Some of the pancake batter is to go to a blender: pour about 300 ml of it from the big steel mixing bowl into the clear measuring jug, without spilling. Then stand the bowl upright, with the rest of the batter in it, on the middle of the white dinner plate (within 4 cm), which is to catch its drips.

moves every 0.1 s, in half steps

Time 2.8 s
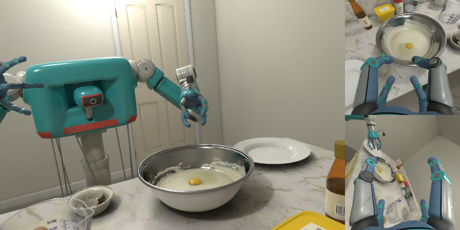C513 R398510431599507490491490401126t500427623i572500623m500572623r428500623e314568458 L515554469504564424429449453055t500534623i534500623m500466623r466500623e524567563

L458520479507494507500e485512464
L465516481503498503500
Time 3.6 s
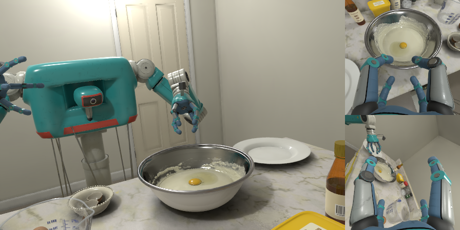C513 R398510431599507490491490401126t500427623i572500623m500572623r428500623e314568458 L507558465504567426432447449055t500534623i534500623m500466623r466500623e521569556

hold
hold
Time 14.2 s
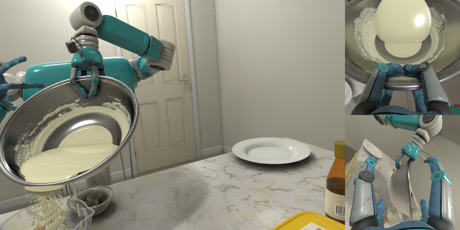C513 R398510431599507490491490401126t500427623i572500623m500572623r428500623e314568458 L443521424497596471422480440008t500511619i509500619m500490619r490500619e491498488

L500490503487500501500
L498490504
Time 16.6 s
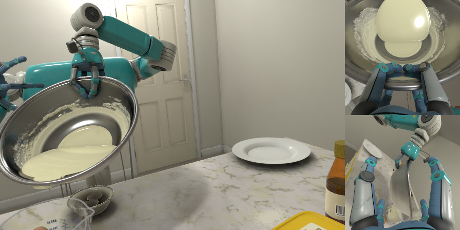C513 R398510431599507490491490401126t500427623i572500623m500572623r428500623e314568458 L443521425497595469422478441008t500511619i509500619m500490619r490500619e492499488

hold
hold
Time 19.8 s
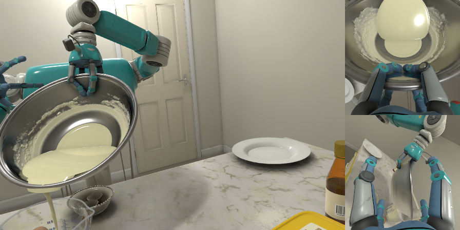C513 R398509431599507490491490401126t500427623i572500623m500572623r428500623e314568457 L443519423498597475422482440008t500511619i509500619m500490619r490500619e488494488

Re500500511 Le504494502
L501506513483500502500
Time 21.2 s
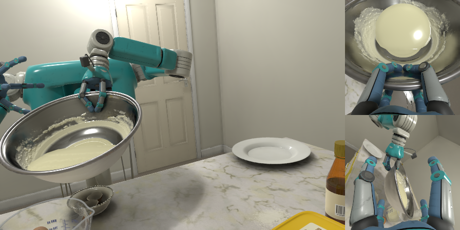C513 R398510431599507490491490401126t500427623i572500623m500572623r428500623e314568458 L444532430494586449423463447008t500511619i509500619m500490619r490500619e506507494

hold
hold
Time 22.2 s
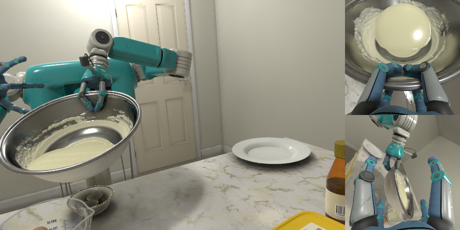C513 R398510431599507490491490401126t500427623i572500623m500572623r428500623e314568458 L444532430494586449423463447008t500511619i509500619m500490619r490500619e506507494

hold
hold
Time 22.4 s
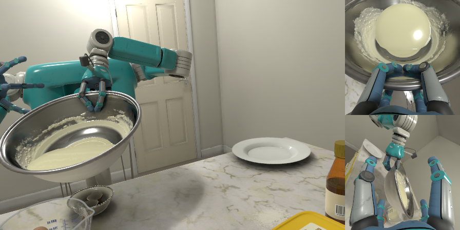C513 R398510431599507490491490401126t500427623i572500623m500572623r428500623e314568458 L444532430494586449423463447008t500511619i509500619m500490619r490500619e506507494

hold
hold
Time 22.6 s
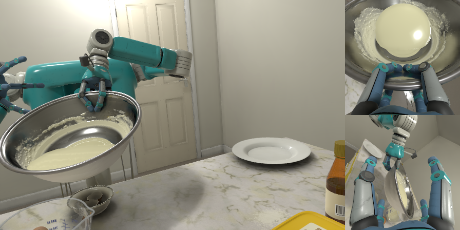C513 R398510431599507490491490401126t500427623i572500623m500572623r428500623e314568458 L444532430494586449423463447008t500511619i509500619m500490619r490500619e506507494

hold
hold
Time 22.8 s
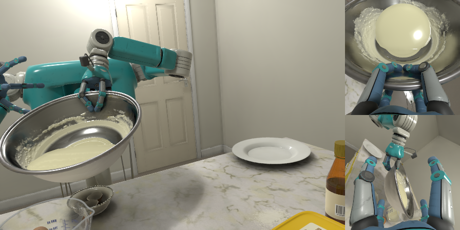C513 R398510431599507490491490401126t500427623i572500623m500572623r428500623e314568458 L444532430494586449423463447008t500511619i509500619m500490619r490500619e506507494

hold
hold
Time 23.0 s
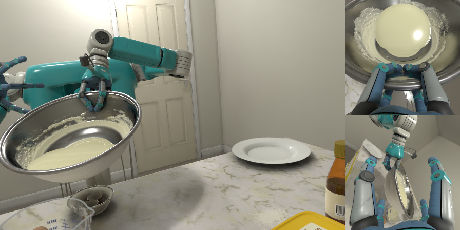C513 R398510431599507490491490401126t500427623i572500623m500572623r428500623e314568458 L444532430494586449423463447008t500511619i509500619m500490619r490500619e506507494

hold
hold
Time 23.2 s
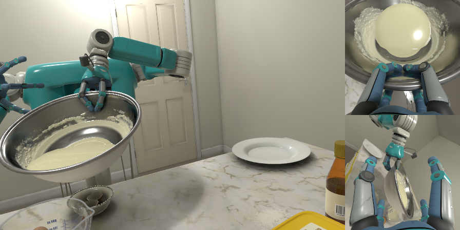C513 R398510431599507490491490401126t500427623i572500623m500572623r428500623e314568458 L444532430494586449423463447008t500511619i509500619m500490619r490500619e506507494

hold
hold
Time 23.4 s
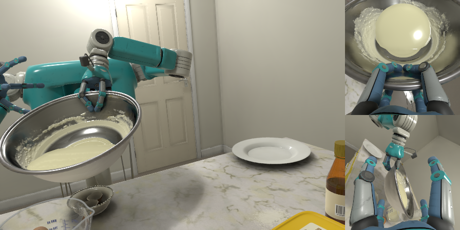C513 R398510431599507490491490401126t500427623i572500623m500572623r428500623e314568458 L444532430494586449423463447008t500511619i509500619m500490619r490500619e506507494

hold
hold
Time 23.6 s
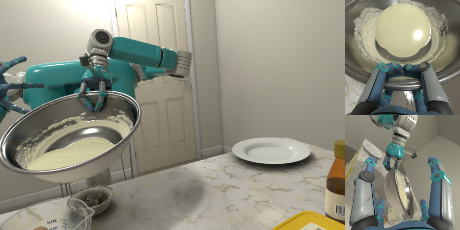C513 R398510431599507490491490401126t500427623i572500623m500572623r428500623e314568458 L444532430494586449423463447008t500511619i509500619m500490619r490500619e506507494

hold
hold
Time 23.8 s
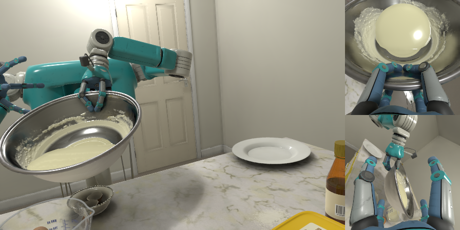C513 R398510431599507490491490401126t500427623i572500623m500572623r428500623e314568458 L444532430494586449423463447008t500511619i509500619m500490619r490500619e506507494

hold
L504492507487500501500
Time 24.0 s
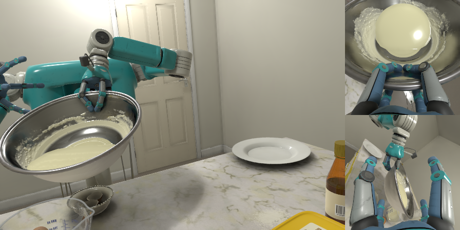C513 R398510431599507490491490401126t500427623i572500623m500572623r428500623e314568458 L444532430494586448423463447008t500511619i509500619m500490619r490500619e506507494

L514494512484500501500
L526500519482500501500
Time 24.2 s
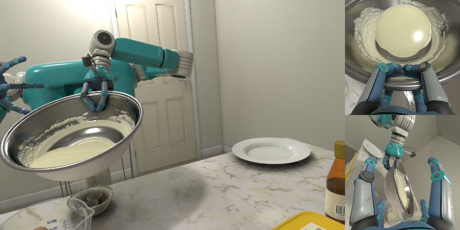C513 R398510431599507490491490401126t500427623i572500623m500572623r428500623e314568458 L446532432494584447423462448007t500511619i509500619m500490619r490500619e508508495

L536504526477498502500
L547512532476498504500
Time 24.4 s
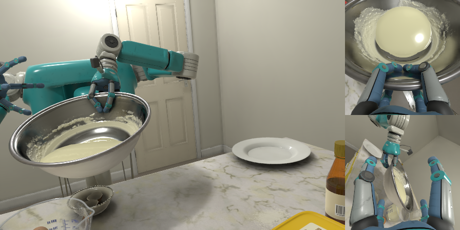C513 R398510431599507490491490401126t500427623i572500623m500572623r428500623e314568458 L450534434494581442424459450008t500511619i509500619m500490619r490500619e512510498

L557518537473500504500
L568528543472500502500
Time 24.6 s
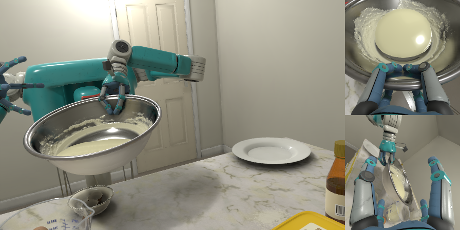C513 R398510431599507490491490401126t500427623i572500623m500572623r428500623e314568458 L457537438493578437424455453007t500511619i509500619m500490619r490500619e519513504

L575536547472500502500
L577546549473496504500
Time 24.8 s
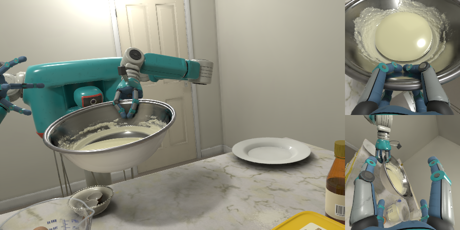C513 R399510431599507490491490401126t500427623i572500623m500572623r428500623e314568458 L465543443493573432425451456008t500511619i509500619m500490619r490500619e527518513

L574550549474494502500
L572554550474490502500
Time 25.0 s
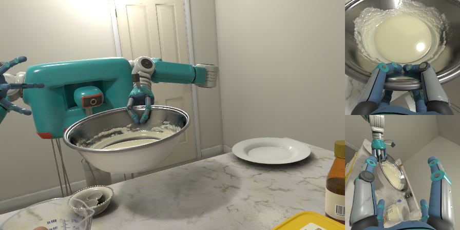C513 R398510431599507490491490401126t500427623i572500623m500572623r428500623e314568458 L473549448494569428426448456007t500511619i509500619m500490619r490500619e534523523

L571556551476488501500
L568556554479484501500
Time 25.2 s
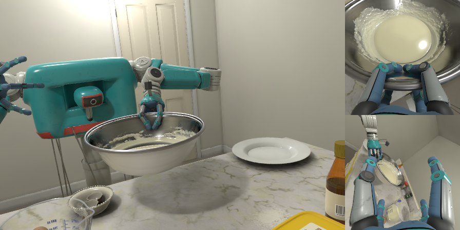C513 R399510431599507490491490401126t500427623i572500623m500572623r428500623e314568458 L481556453497566425429446455008t500511619i509500619m500490619r490500619e538528534

L565552554480480499500
L564546555483476500500
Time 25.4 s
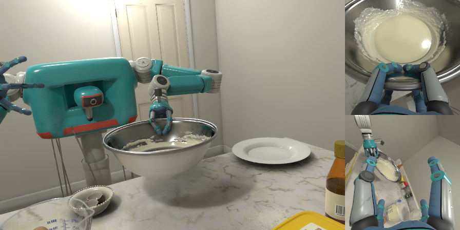C513 R398510431599507490491490401126t500427623i572500623m500572623r428500623e314568458 L488563459503563423433444452008t500511619i509500619m500490619r490500619e541531544

L562536554484472498500
L559520551487472498500e505500561
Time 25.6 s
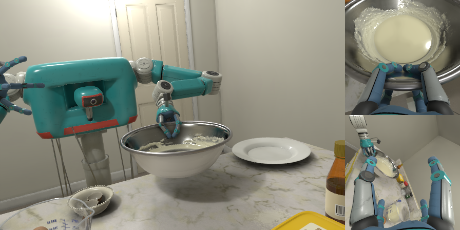C513 R399510431599507490491490401126t500427623i572500623m500572623r428500623e314568458 L493566463509562422437444447007t500511619i509500619m500490619r490500619e542534553

L557508548489472500500e506488552
L554498545489472500500e503490550
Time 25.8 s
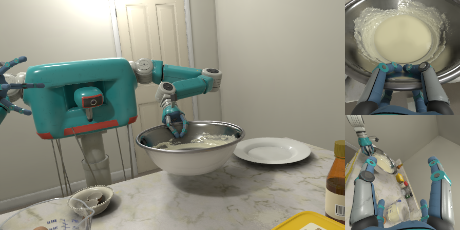C513 R398510431599507490491490401126t500427623i572500623m500572623r428500623e314569457 L501569469519562424444443439008t500511619i509500619m500490619r490500619e543531558

L554494545490472498500e502492548
L557490543489474497500e494510552
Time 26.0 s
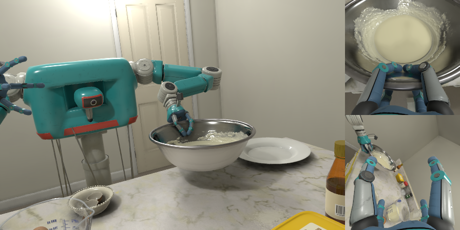C513 R399510431599507490491490401126t500427623i572500623m500572623r428500623e314568457 L507569474527562426451443434008t500511619i509500619m500490619r490500619e544530563

Re498498507 L556492541489474497500e481554565
L562492546492474497500e477550569
